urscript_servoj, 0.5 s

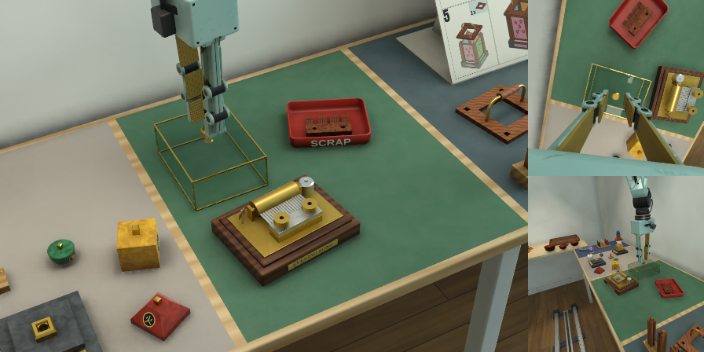R joints 47 50 88 0 42 123, 623 -643 113, 0 0 -100, -17 98 0, 40. Torso joints 164. Camera 942 328 862, -30 -69 -66, -91 42 -4
servoj([0.8241, 0.8784, 1.5335, -0.0038, 0.7335, 2.1460])
rq_move(197)
set_torso([0.164])

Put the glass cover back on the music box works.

servoj([0.8244, 0.9023, 1.5382, -0.0038, 0.7030, 2.1458])
